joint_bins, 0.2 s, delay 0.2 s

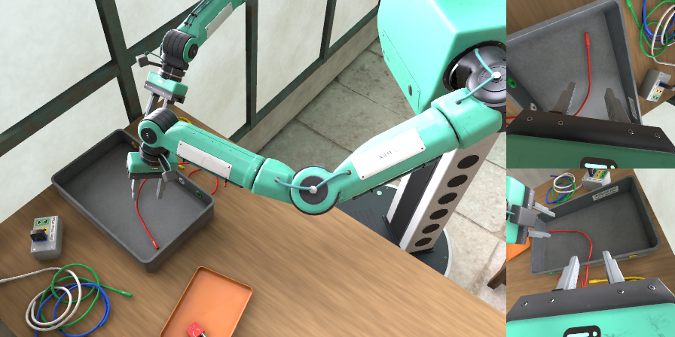R joints 70 36 -78 85 74 -42 -164, 755 -97 173, 48 53 -70, 58 -79 -20, 41. L joints 66 8 -61 55 -142 88 134, 799 94 124, 29 15 -95, 95 7 30, 50. Torso joints 744. Base. Camera 703 832 1145, -14 -59 -79, -98 22 1

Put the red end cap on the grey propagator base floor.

128 128 128 127 128 128 128 94 130 128 123 129 129 128 128 115 129 128 128 128
